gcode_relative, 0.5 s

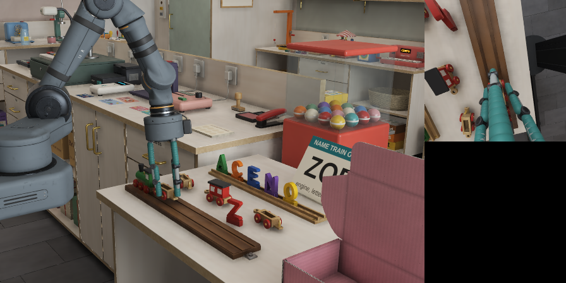R 431 -31 53, 0 -17 -98, -86 -50 9, 47. Base. Camera -259 -1178 572, 56 78 -28, 81 -58 1

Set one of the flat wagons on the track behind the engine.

G91 G1 X0.2 Y0.4 Z-11.2 A0.0 B0.0 C0.0 S38.0
